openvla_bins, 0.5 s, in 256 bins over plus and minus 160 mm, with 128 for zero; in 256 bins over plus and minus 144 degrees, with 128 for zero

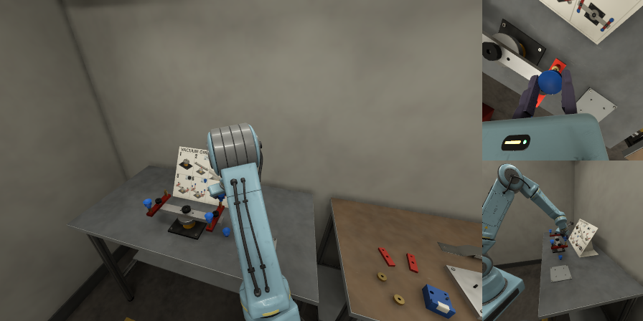R -77 151 855, -22 58 78, 88 -23 42, 35. Base. Camera 746, 0 -87 -50

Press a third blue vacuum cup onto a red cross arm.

125 135 136 128 128 128 123 128 128 128
